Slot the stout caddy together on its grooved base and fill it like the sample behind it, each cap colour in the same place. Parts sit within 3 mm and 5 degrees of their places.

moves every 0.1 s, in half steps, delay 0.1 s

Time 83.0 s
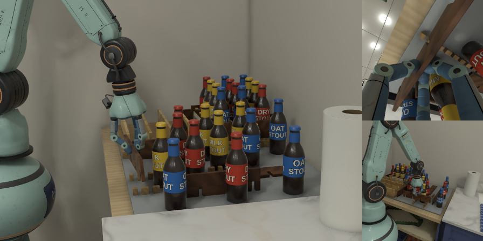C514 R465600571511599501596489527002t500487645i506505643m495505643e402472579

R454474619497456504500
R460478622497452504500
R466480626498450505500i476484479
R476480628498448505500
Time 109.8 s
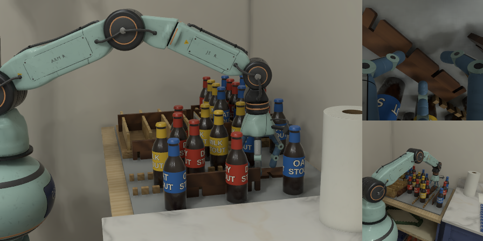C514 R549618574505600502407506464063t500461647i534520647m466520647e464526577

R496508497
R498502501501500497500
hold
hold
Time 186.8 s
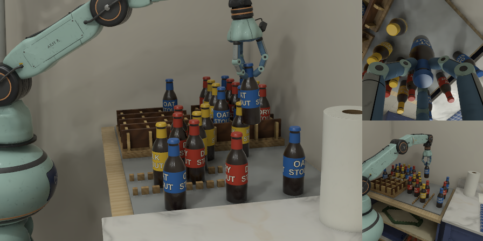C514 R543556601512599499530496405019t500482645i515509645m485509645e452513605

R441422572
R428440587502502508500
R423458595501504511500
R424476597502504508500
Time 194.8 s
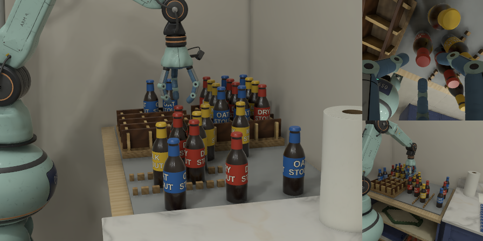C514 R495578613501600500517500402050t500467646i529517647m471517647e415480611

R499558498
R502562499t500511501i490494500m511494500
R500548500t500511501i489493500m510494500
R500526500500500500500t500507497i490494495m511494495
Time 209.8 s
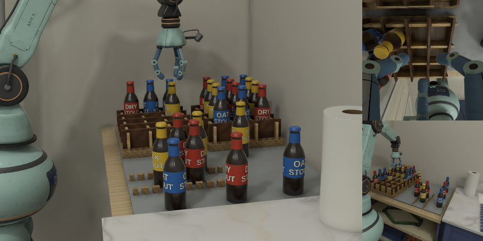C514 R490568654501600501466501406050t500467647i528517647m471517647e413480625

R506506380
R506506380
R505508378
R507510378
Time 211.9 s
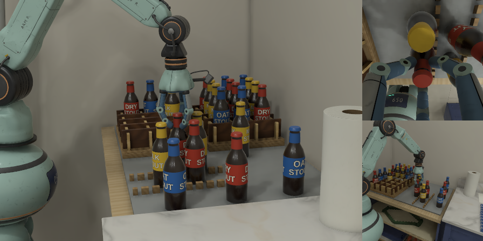C514 R495590590501600500466501406023t500480647i517510648m483510648e421483603

Rt500524486i472484480m527484481
Rt500529482i467480473m533481474
R500498500t500530481i465479470m535479471
R498484501t500531480i464478469m536479470
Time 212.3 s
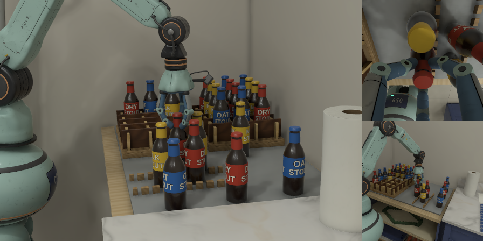C514 R495591590501600500466501406019t500483646i515509646m484510646e421483603

R498466501i464478468m536478469
R491448509
R479436521
R456428543
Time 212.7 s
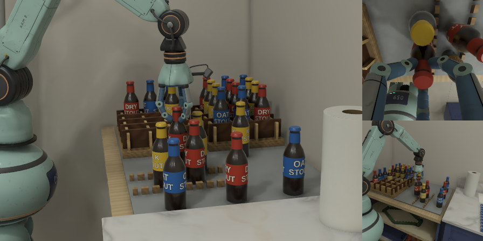C514 R494585591501600500466501406019t500483646i515509646m485510646e418481604

R436432561
R422446574
R418460580
R421468587
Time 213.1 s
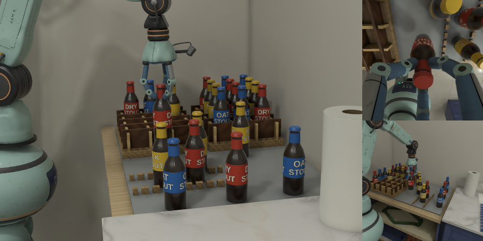C514 R481571603502600500466501406019t500483646i516509646m485510646e401474609

R428470593
R442470602
R458470608
R478470614
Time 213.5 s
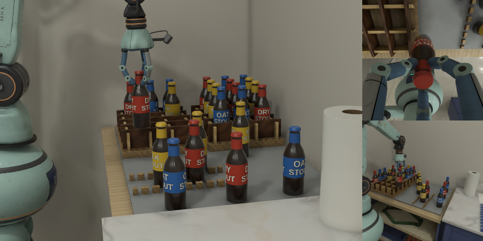C514 R466565623502600500466501406019t500483646i516509646m485510646e385470611

R498470618m535478470
R516474616
R528476617
R535486614
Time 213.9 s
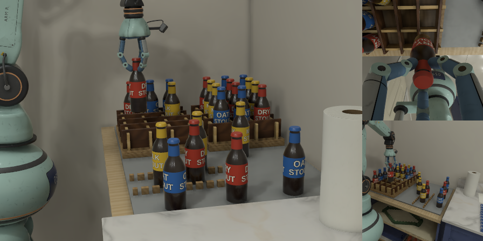C514 R464559648502600500466500406019t500483646i516509646m485510646e387471614

R536496611
R530518592
R522536567
R513542538
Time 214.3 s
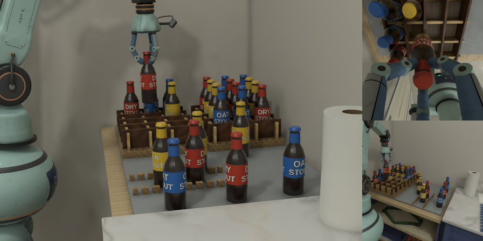C514 R470558670501600500466500406019t500483646i516509646m485510646e400475624

R507536515
R501522502
hold
hold
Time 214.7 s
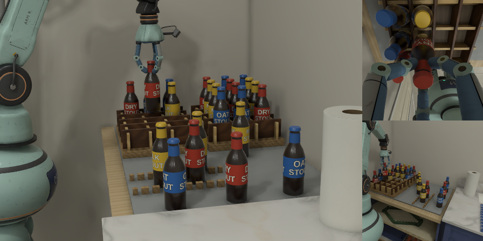C514 R472566676501600501466501406019t500483646i516509646m485510646e404477628

R500498500
R500502500
R500516500
R502534499
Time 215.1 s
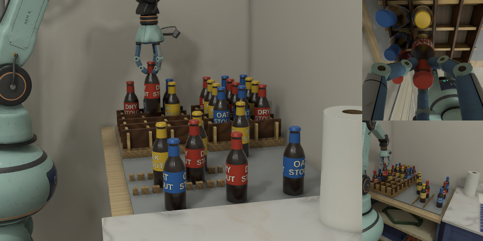C514 R472567676501600501466501406019t500483646i516509646m485510646e404477628

R502550499
R501558502
R500552500m534477470
R500542500
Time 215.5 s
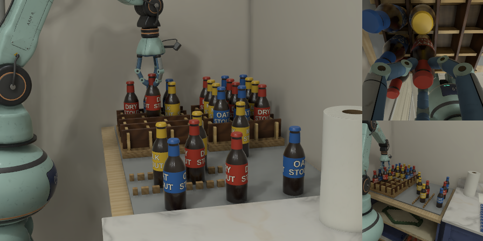C514 R473578676501600501466501406019t500483646i516509646m485510646e407479630

R500528500
R498522501
R497512499
hold
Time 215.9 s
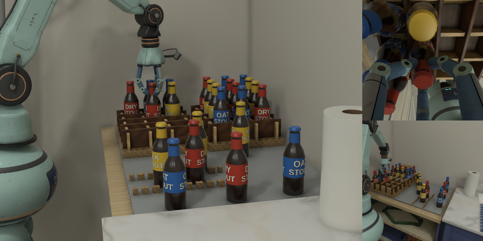C514 R472585676501600501465501406019t500483646i515509646m485509646e410480631

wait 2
R500500500t500517491i479487487m520487488
Rt500499500i499500500m501500500
Rt500498500i502501500m498501500
Rt500496500i503502500m497502500
Rt500490500i508505500m491505500
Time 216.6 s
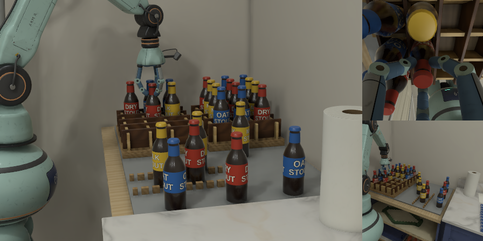C514 R473585676501600501466501406024t500480646i518510646m483510646e410480631

Rt500485500i513508500m487507500
Rt500489500i510506500m490505500
Rt500495500i505503500
hold
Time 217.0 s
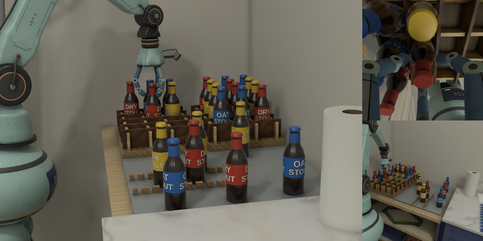C514 R472585676501600501466501406049t500467646i528516646m472516646e410480632

hold
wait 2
R500484500
R502466499
R503448496
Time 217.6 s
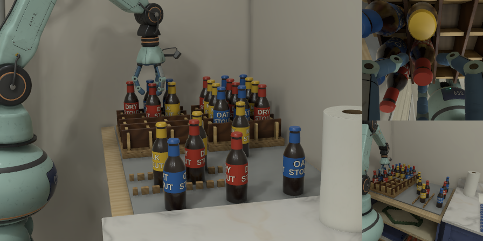C514 R473583676501600501466501406050t500467646i528517646m471517646e409480631

R503438488
R515442462
R530458431
R540474406
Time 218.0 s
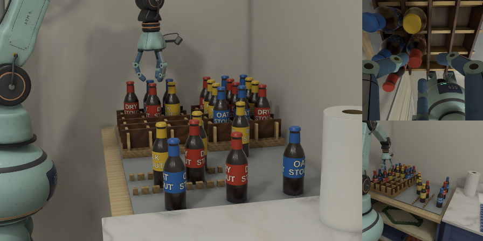C514 R475571670501600501466501406050t500467646i528517646m471516646e406477627

R543488394
R545496389
R547502388
R547506388
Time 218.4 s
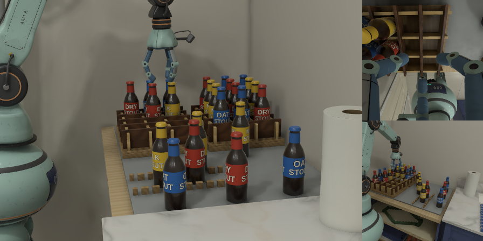C514 R485568647501600501466502406050t500467646i528517646m471516646e406476620

R548508385
R547508388
R547510388
R547512388
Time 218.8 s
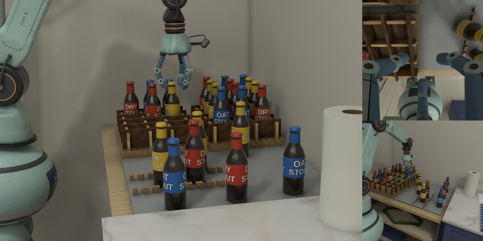C514 R495570622501600501466502406050t500467646i528517646m471516646e412478614

R546514390
R542518401
R537524414
R524528443
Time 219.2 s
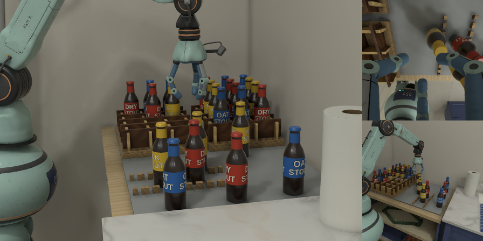C514 R505573599501600501466501406050t500467646i528517646m471516646e421483607

R512528470
R504518489
hold
hold
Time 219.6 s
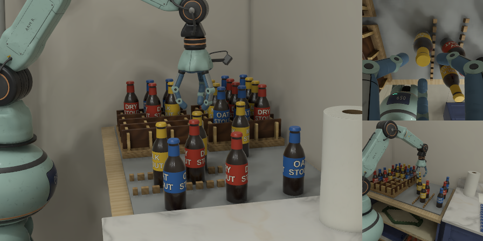C514 R508578593501600501466501406050t500467646i528517646m471516646e426486604

hold
R501530502t500512500i490494500m510495500
R502558499
R502562499t500512500i490494500m510494500
R500548500t500511500i490494500m510494500
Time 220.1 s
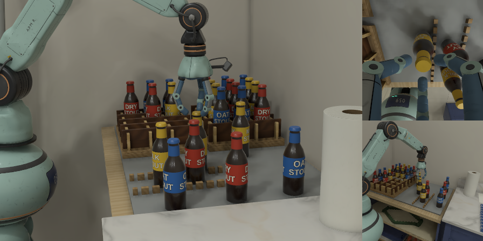C514 R508584593501600500466501406035t500475647i522513647m477514646e428488604

R498528501t500505500i496497500m508495500
Rt500499500i499500500m504498500
Rt500512494i485491491m513492492
R500504500t500524487i471484480m525485482
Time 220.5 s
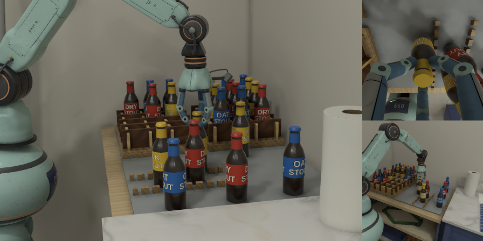C514 R508590593502600500466501406023t500481647i518510647m484510647e430489604

Rt500530481i464480471m532481473
R500498500t500531480i463480470m533481472
R500484500i463479469m533480471
R497464504i463478468m534480470
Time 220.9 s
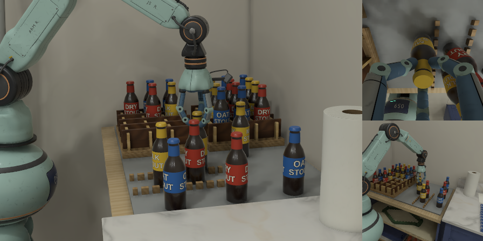C514 R508591593501600500466501406019t500483646i516509646m485509646e430489604

R490440516t500531480
R478424532m535480470
R463418557
R449422579
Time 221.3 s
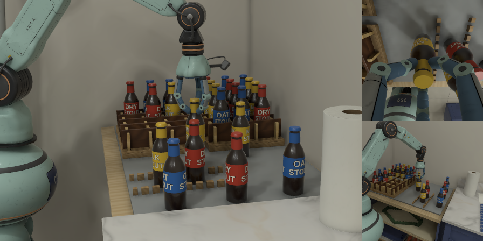C514 R506580597502600500466501406019t500483646i516509646m485509646e424485606

R441428591
R436436596
R435446598501500502500
R433448602
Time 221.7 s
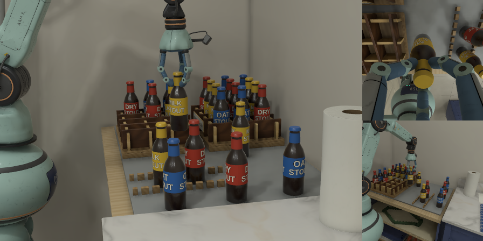C514 R493565615502600500466501406019t500483646i516509646m485509646e409477612

R433450602
R434450604
R434452604
R434456604
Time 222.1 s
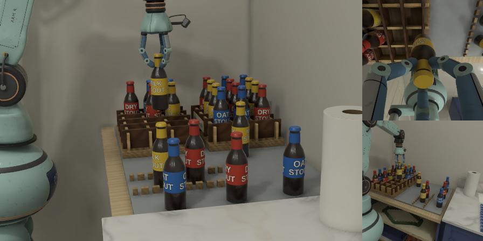C514 R479554637502600500466501406019t500483646i516509646m485509646e396473615

R433466606
R433480606
R439508597
R449536581
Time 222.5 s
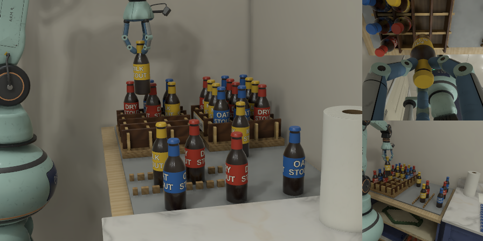C514 R464547660501600500466501406019t500483646i516509646m485509646e389471616

R467564553
R483578530
R494570511
R497552504
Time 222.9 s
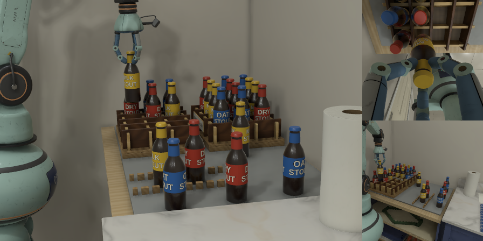C514 R456559672501600500466501406019t500483646i516509646m485509646e390472619

R500524500
R500506500
hold
hold
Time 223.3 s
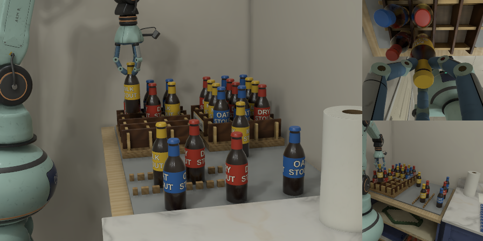C514 R455566673501600501466501406019t500483646i516509646m485509646e392472621

R500516500
R502536499
R502552499
R500556500
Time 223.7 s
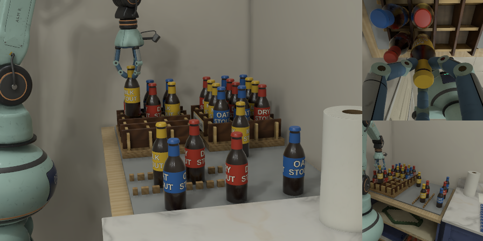C514 R455571672501600501466501406019t500483646i516509646m485509646e394473622

R498552501
R500540500
R500530500
R500522500
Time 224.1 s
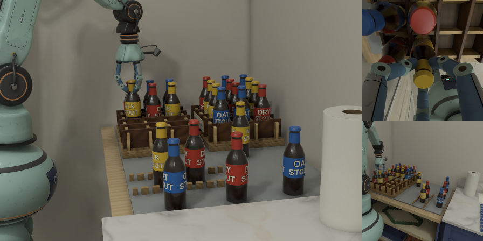C514 R456582673501600501466501406019t500483646i516509646m485509646e398474625

R500510500
hold
hold
R499502498t501524486i471481478m527483479
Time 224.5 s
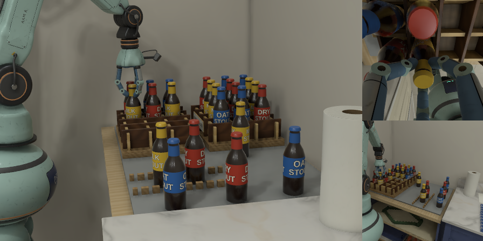C514 R456585673501600501466501406019t500483646i516509646m485509646e399475626

Rt500508497i489493495m510494495
Rt500499500i501500500m499501500
R500502500t500497500i502502500m498502500
R500502500t500496500i504503500m496503500
Rt500486500i512507500m488507500
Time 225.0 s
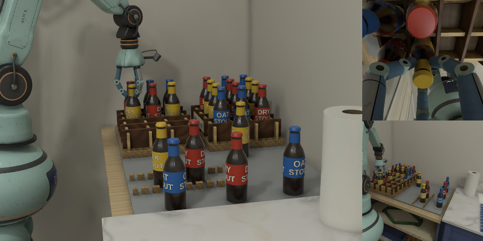C514 R456585673501600501466501406024t500480646i518510646m483510646e399475626

Rt500484499m488507500
Rt500489500i508504500m491505500
Rt500497500
hold
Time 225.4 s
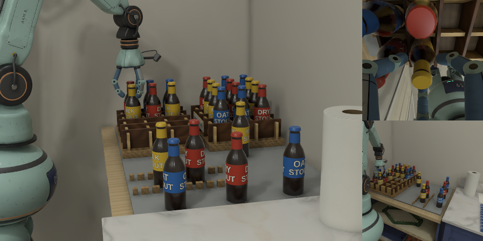C514 R456585673501600501466501406051t500465646i528516646m472517646e399475626

Rt500502500
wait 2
R500484500
R500468500
R502450499
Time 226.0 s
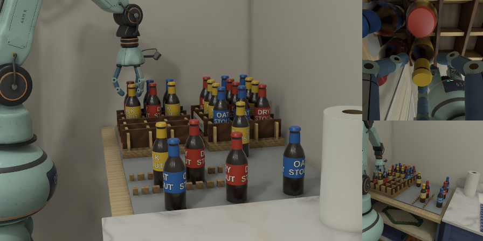C514 R456583673501600501466501406050t500467646i529516646m471517646e399475626

R510438493
R534442478
R560454463
R583472450
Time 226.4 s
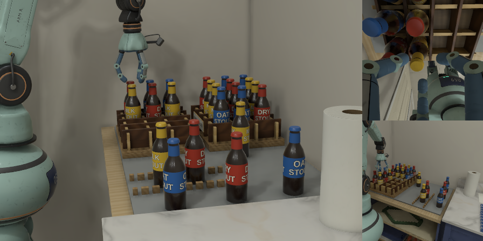C514 R461571669501600501466501406050t500467646i529516646m471517646e395473622

R596486442
R600496436
R602500435
R603504437
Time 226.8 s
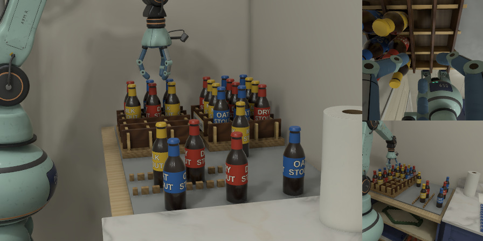C514 R481568657500600501466501406050t500467646i529516646m471517646e405476622

R601508438
R601508438
R602508435
R602508435
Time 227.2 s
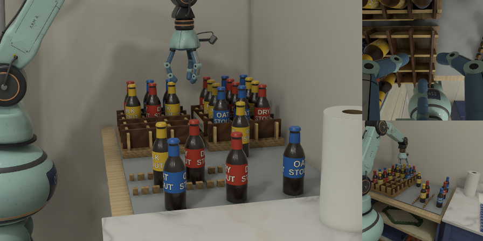C514 R504569643500600501466501406050t500467646i529516646m471517646e420483622

R601508438
R601512438
R599516438
R588518443
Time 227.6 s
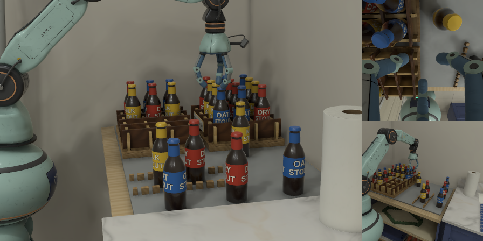C514 R526571629500600501466501406050t500467646i529516646m471517646e438497618

R576522454
R550526470
R526528484
R508516494
